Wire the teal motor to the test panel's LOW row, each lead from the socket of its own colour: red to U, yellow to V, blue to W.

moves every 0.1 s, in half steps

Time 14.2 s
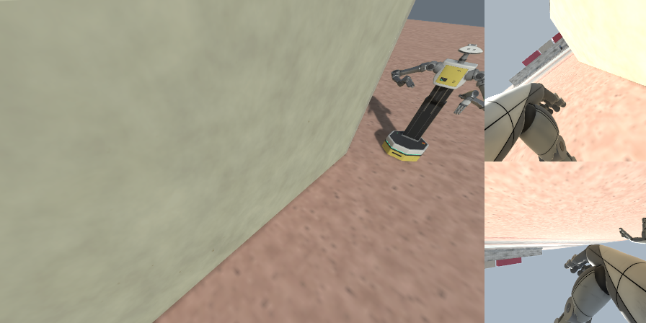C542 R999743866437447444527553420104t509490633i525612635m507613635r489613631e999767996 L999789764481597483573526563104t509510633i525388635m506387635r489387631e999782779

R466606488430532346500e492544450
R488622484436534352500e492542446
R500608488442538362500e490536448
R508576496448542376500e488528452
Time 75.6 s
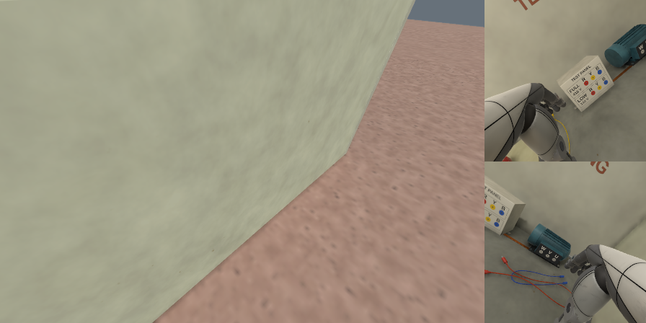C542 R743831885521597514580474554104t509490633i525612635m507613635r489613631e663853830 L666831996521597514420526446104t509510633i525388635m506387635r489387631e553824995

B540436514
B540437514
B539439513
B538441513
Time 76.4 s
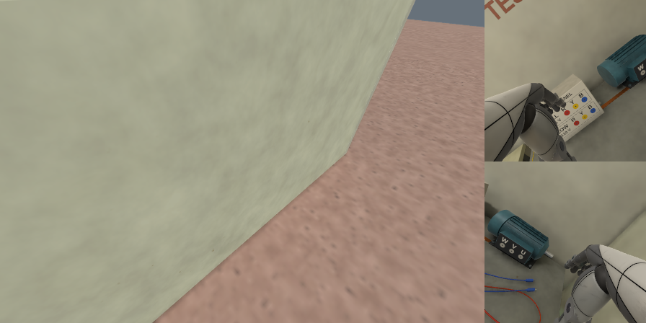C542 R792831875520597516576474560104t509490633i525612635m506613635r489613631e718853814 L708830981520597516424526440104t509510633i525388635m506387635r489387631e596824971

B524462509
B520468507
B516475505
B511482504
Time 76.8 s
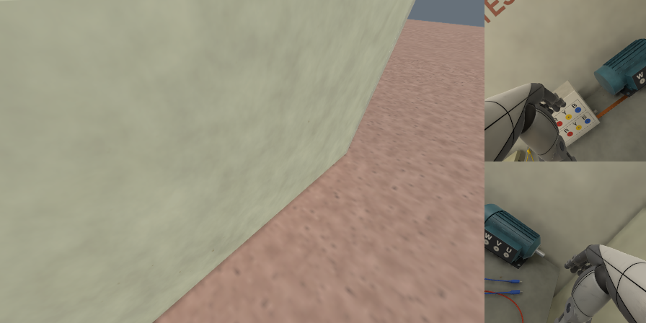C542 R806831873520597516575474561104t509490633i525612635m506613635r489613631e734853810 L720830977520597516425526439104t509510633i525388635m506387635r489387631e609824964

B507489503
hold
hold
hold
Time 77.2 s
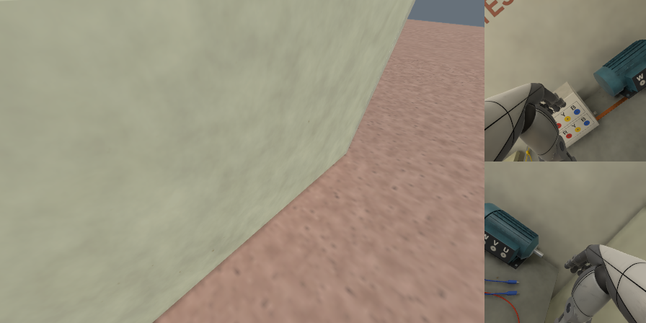C542 R807830873520597516574474562104t509490633i525612635m507613635r489613631e737853810 L720830977520597516426526438104t509510633i525388635m506387635r489387631e611824963

Li499500500m500502500
Li497500500m499521498r499511501
Li494500500m499547484r499545493
Li493500500m500559458r500563468
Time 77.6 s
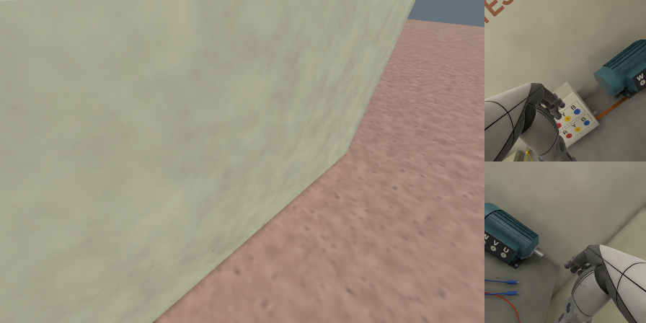C542 R807831873520597516574474562104t509490633i525612635m507613635r489613631e737853810 L721831977520597516426526438095t509510633i522388635m506410632r488403632e611824963

Lm501543454r501555443
Li497500500m501519466r502526449
hold
Lm500501493
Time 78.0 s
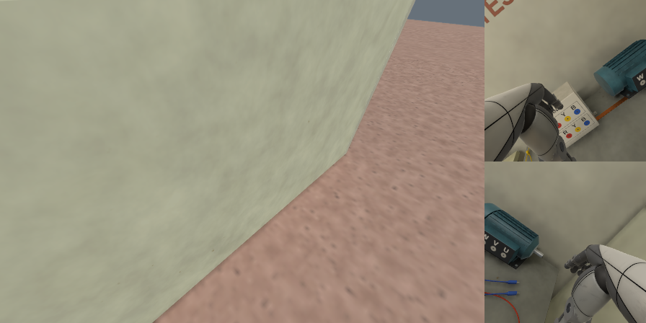C542 R807831873520597516574474562104t509490633i525612635m507613635r489613631e737853810 L721831977520597516426526438073t509510633i516388634m506453585r489457573e611824963

Lt501498501i500503501m500500495r500500497
R502486498502500498500e516496494 L510502488498498498500t501494501i500507501
R508468500504500496500e538488482 L526510474494494496500t502491501i500510501
R516448502506500494500e554482488 L548518458492492494500t502490500i500510500
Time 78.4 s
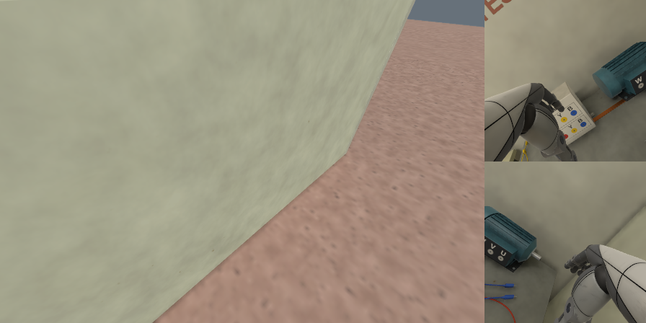C542 R808826874522596518574472561104t509490633i525612635m507613635r489613631e741852808 L724832974521597514428525436063t510504634i516397636m506453580r489457571e614826962

R524432504508498490500 L564524446490490492500t501493500i500510500
R526420506510498488500 L572530438486486490500i500510497
R524416506512500488500 L576532432484484488500t501498498i500511493
R522420504510500488500 L578534430484486488500t501495499i500510490
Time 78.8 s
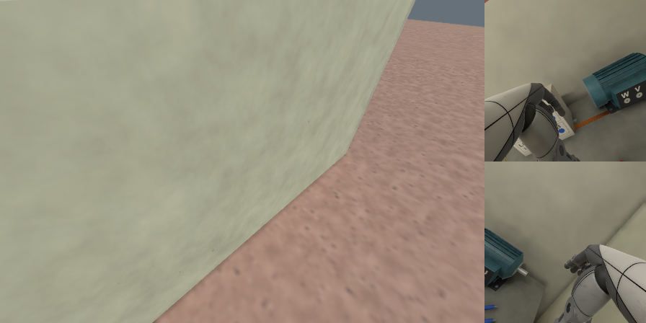C542 R814810876529593525571462559104t509490633i525612635m507613635r489613631e752847811 L740839961527596507436523426048t511497634i517412631m506453580r489457571e631837953

R522428504510500490500 L578534430486486486500t502491496i500510491e578540440
R518438504508500492500 L580534430484486486500t502490493i500509494e574534440
R514448504506500492500 L578534430484484488500t503490490i501510498e572530434
R510460502504500494500 L578532430484484488500t502490492i501510500e570524432
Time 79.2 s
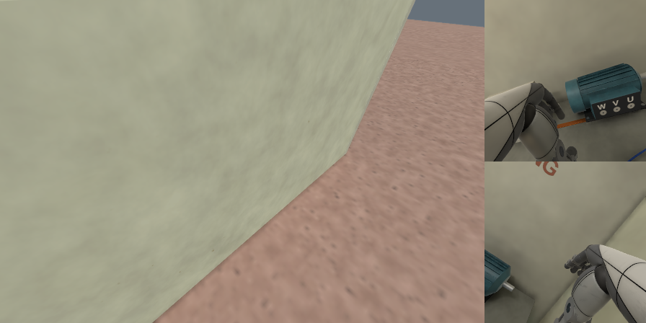C542 R818798877534589529568455558104t509490633i525612635m507613635r489613631e761842816 L757846946535594499447519418030t514484625i517424623m506453580r489457571e646845940

R506470500504500496500 L578534428484486488500t502490495i500505500e566520430
R504480500504500496500 L578534430484486486500t502491498i501505500e562508452
L578536430484486486500t501493500e560490488
L578534432484484486500t501495500e564476512
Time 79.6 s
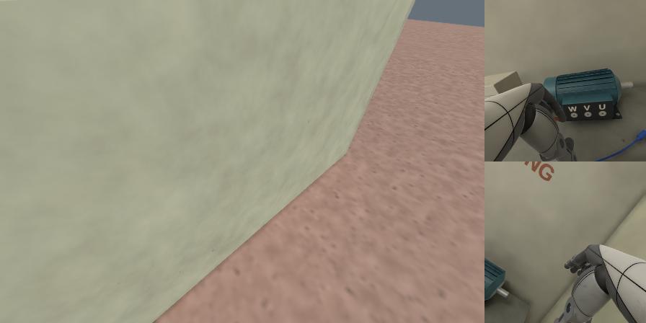C542 R819795877536588531567453557104t509490633i525612635m507613635r489613631e763840817 L772853933542590494456514411018t516475622i518429624m506453580r489457571e660846930

L578534432484486488500i500502500e570468516
L576536434484486488500t501495500e568476494
L574538438484486488500t500499500e562488462
L566540448486486488500t501494499i501506498m500500499r500499499e550498446
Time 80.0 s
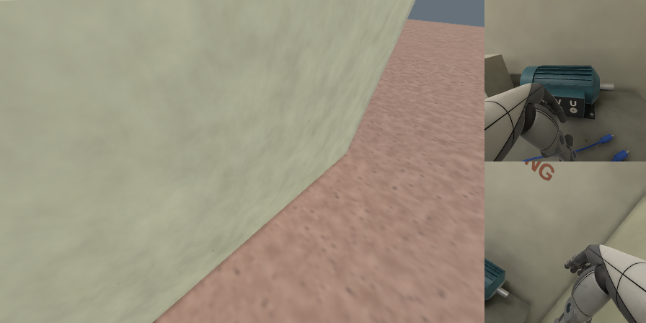C542 R819795877536588530567453557104t509490633i525612635m507613635r489613631e763840817 L789861919551586489467508406012t516470622i518430624m506453580r489457571e673842928

L558542460486488490500t500498500i500501500m500499500r500499500e542498448
L544544478488490492500t500496499i500503499e530498462
L532542492492492492500t500500501i499498501r500500501e518498474
L520536502494494494500e510498484
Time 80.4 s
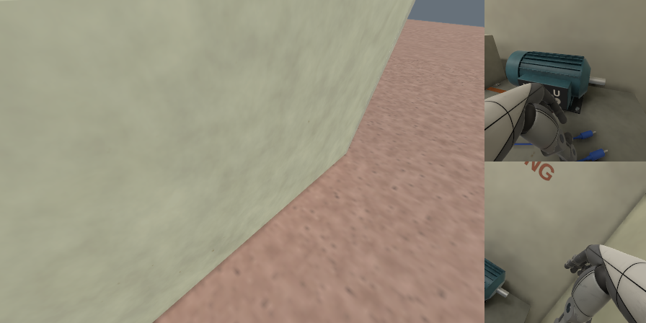C542 R819795877536588531568453557104t509490633i525612635m507613635r489613631e763840817 L799869913557581487474502403008t517467622i518432623m506453580r489456571e680842919

L512528502494496496500t500501500e508498490
R496498500 L506516502
hold
hold
hold
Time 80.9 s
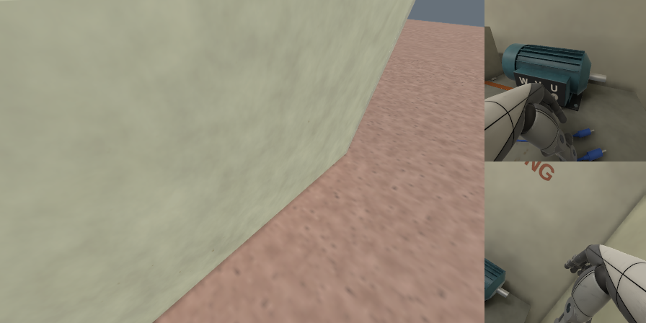C542 R819795877536588531567453557104t509490633i525612635m507613635r489613631e763840817 L802874913558580486476500403010t517468622i518431624m506453580r489456571e681841918

hold
hold
L496496502
hold
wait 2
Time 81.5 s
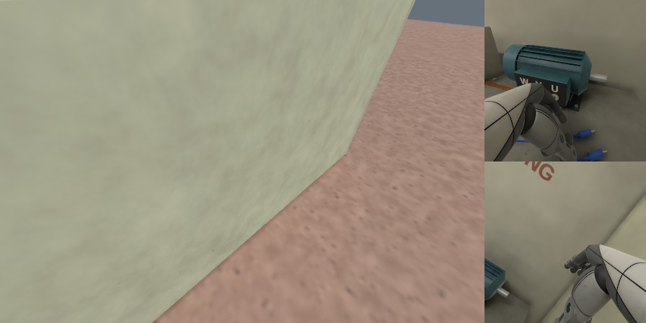C542 R819795877536588531567453557104t509490633i525612635m507613635r489613631e763840817 L801873914558580486476500403010t517468622i518431624m506453580r489456571e681841918

L520506496500496498500e528484498
L540514492500492498500e552470498
L544522490500492500500e558464498
L534526492500494500500e548468500
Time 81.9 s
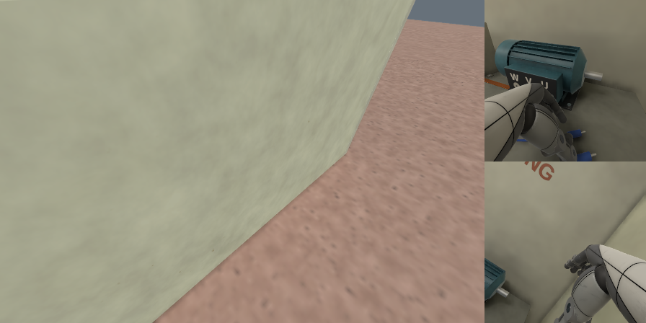C542 R819795877536588531568453557104t509490633i525612635m507613635r489613631e763840817 L809877912559580488481500402010t517468622i518431624m506453580r489456571e689837917

L518526498e532476502
L506520500e518486504
L500512502e512490508
L500506504e510490510
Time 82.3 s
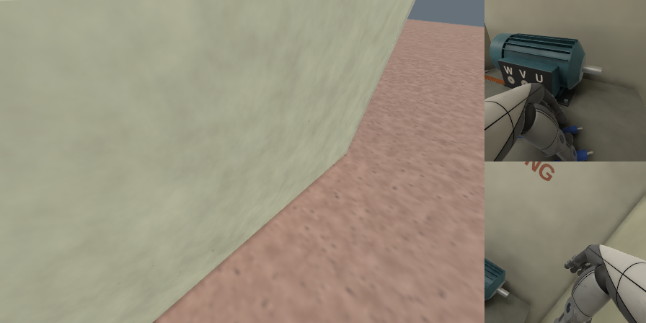C542 R819795877536588531567453557104t509490633i525612635m507613635r489613631e763840817 L811881912560580489482500402010t517468622i518431624m506453580r489456571e693834918

L500506506e510490512
L498508506e508492510
L498508504t500500501e506494506
hold
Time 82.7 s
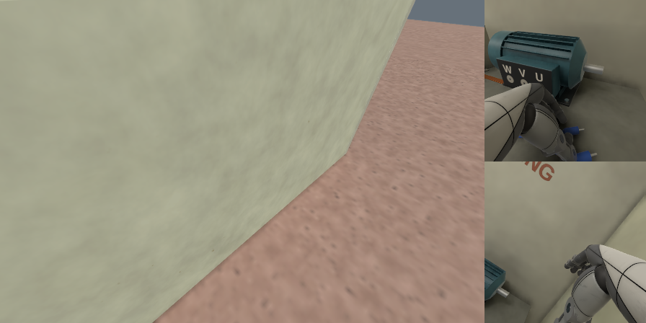C542 R819795877536588531567453557104t509490633i525612635m507613635r489613631e763840817 L811882913559580488481500402010t517468622i518431624m506453580r489456571e694832921

Lt500500501
hold
Lt500498500i500502500
L500502500t501494500i501505500
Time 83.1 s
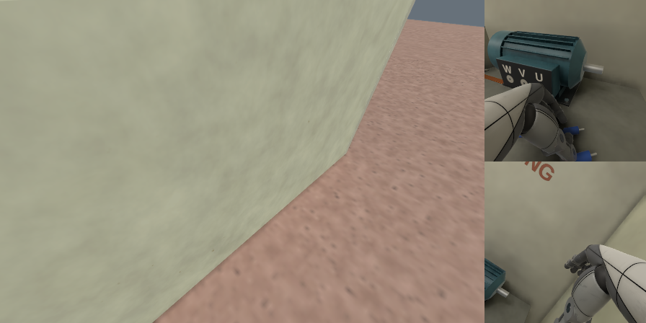C542 R819795877536588531567453557104t509490633i525612635m507613635r489613631e763840817 L811883913559580488481499402009t517467623i518432624m506453580r489456571e694832921

L500502500502502500500i501506500e506492510
L500502500502504500500t501494500i501506500e508488518
L498500500500504500500t501494500i500506500e506488518
L498498502500504500500t500496499i500504498
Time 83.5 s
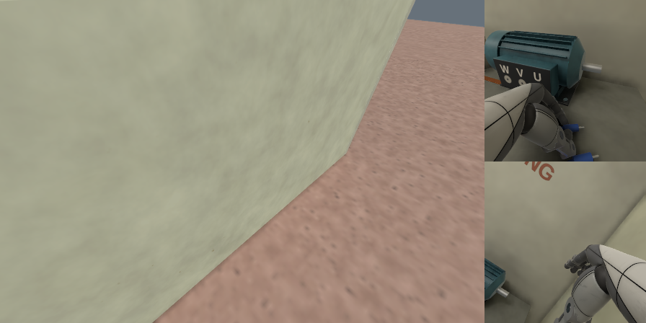C542 R819795877536588531568453557104t509490633i525612635m507613635r489613631e763840817 L811883913559580487479500402000t518461623i519436625m506453580r489456571e695830924

L496500502500504500500t501488495i502511493m500500497r500500497
Lt502481491i504518489
L498498500t502484493i503515492m500500496r500500497
Lt501491496i502508496m500500497r500500497
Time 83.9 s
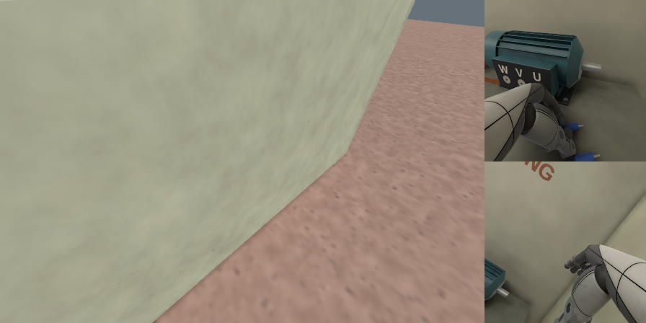C542 R819795877536588531567453557104t509490633i525612635m507613635r489613631e763840817 L811883913559580487478500403000t518460622i519438623m507453576r489456568e694830925

Lt500491496i501507497m500500497r500500497
Lt501491497m500500497r500500497
Lt501491497m500500497r500499497
L496494500
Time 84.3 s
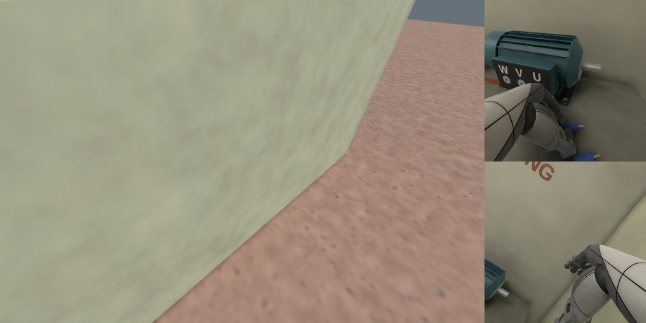C542 R819795877536588531567453557104t509490633i525612635m507613635r489613631e763840817 L811883913559580487478500403000t518460622i519438623m507453573r489456564e694830925

L490478502t501491496m500500497r500499497
L482458502t501491496m500500497r500499497
L466440494500494500500t501491496m500500497
L450430486500486500500t501489496i502510496m500499498r500499498e482508514
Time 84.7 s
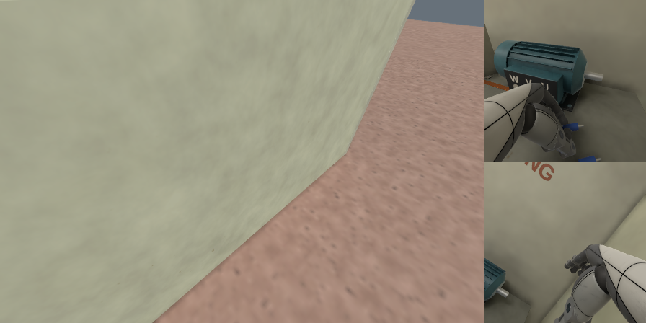C542 R819795877536588531567453557104t509490633i525612635m507613635r489613631e763840817 L808876913559580487479500402000t518460622i519438623m507452570r489454561e692831928

L430428490500478500500t501487495i502512494m500499498r500499499e474514512
L416440508500472500500t501485494i503514493e466520510
L410462536500470498500t501483492i503516491e454524512
L414480562500470498500t502481491i504517490e448522520
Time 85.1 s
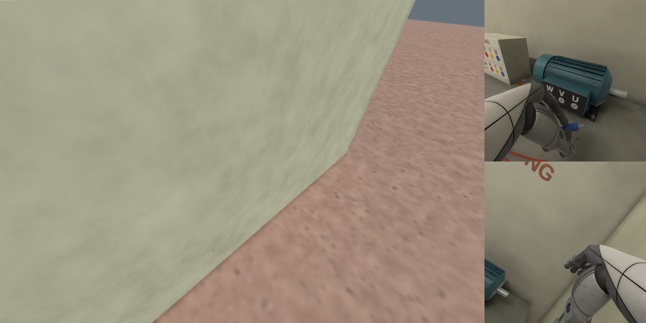C542 R819795877536588531567453557104t509490633i525612635m507613635r489613631e763840817 L792864915561580498496500400000t518460622i519438623m507452568r489454560e684835931

L416494576502470498500t502480491i503518490e444520526
L418500580502470500500t502479490e444518526
L418502582502470500500t502479491e442516526
L418500582500470498500t502479491
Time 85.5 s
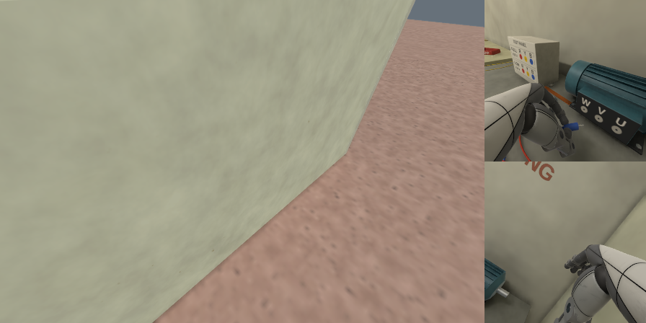C542 R819795877536588531567453557104t509490633i525612635m507613635r489613631e763840817 L776863932560579510517500401000t518460622i520438623m507452568r489454560e672839937

L420500582500470498500t502479490e434526500
L420500582502470498500t502479490e434534480
L418500582502470498500t502480490e436530478
L418502582502470498500t502480490e440526478
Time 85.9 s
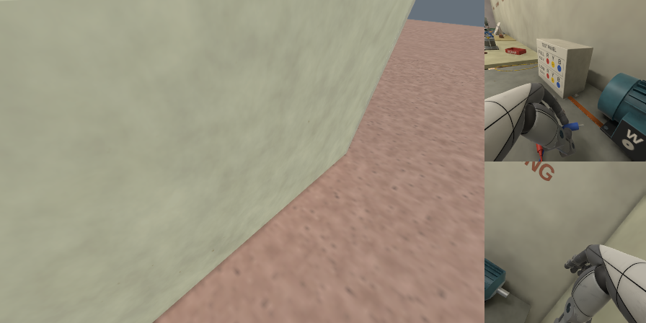C542 R819795877536588531567453557104t509490633i525612635m507613635r489613631e763840817 L759863949558578522536500407000t518459622i520438623m507452568r489454560e658845935

L420502582502472498500t502479490e446522480
L420502582502472500500t502479490e452520474
L422500580502472498500t502479490e458516476
L426500576502472498500t502479490e464508488
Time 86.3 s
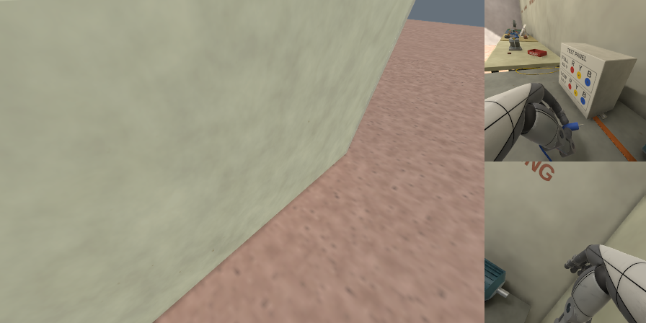C542 R819795877536588531567453557104t509490633i525612635m507613635r489613631e763840817 L741863968553577534555499417000t518459622i520438623m507452568r489454560e647849931

L436504572502472500500t502479490e476506494
L448508570500474502500t502479490e494506484
L470520562498476504500t502479490e516504486
L494526552496478506500t502479490
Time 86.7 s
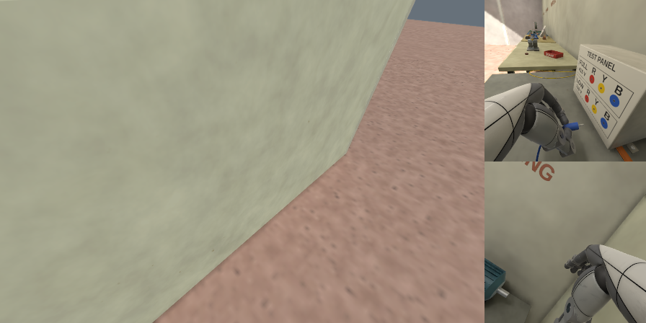C542 R819795877536588531567453557104t509490633i525612635m507613635r489613631e763840817 L732866981546578541567499426000t518459622i520438623m507452568r489454560e644850928

L514528540494482508500t502479490i502518491
L526528530494486506500t502479490
L528520522496490504500t502479490
L522512520t503480490
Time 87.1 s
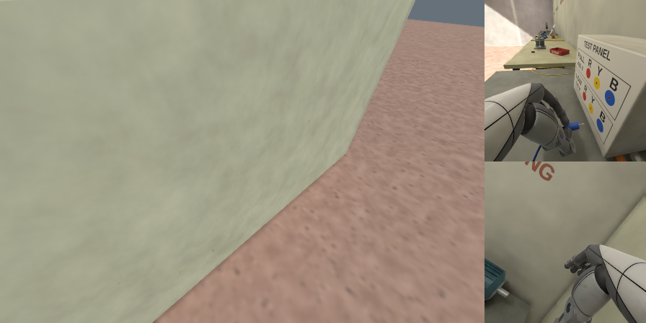C542 R819795877536588531567453557104t509490633i525612635m507613635r489613631e763840817 L736872988538582543575500434000t518459622i521438624m507452568r489454560e654848929

L514506514500498502500t503480490i502519489
L510502510t502485493i501514493
Lt502490495i500508496r500499499
Lt502491496i501507497
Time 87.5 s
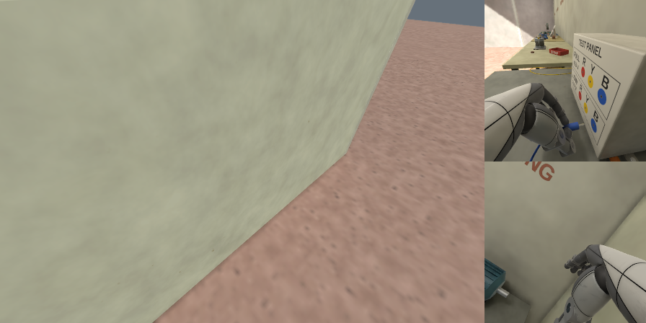C542 R819795877536588531567453557104t509490633i525612635m507613635r489613631e763840817 L739873990537582543576500435000t518459622i520438624m507452568r489453560e657847930

hold
hold
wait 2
L500498498
hold
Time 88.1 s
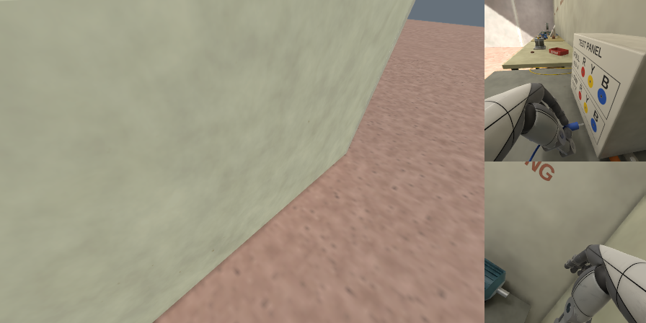C542 R819795877536588531567453557104t509490633i525612635m507613635r489613631e763840817 L739873990537582543575500434000t518459622i519438624m507452568r489453559e657847930

hold
hold
L502498504498506502500
L506498506496512502500
L508496508494514504500e496492522
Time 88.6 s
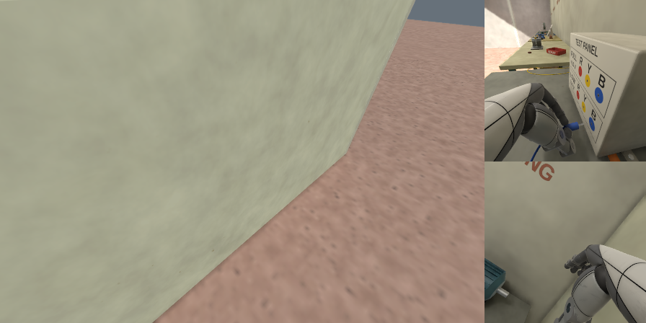C542 R819795877536588531567453557104t509490633i525612635m507613635r489613631e763840817 L740873991538583541573500431000t518459622i519438624m507452568r489453559e657847931

L508496508496514504500
L510496510
L508498510498504500500
L508498508
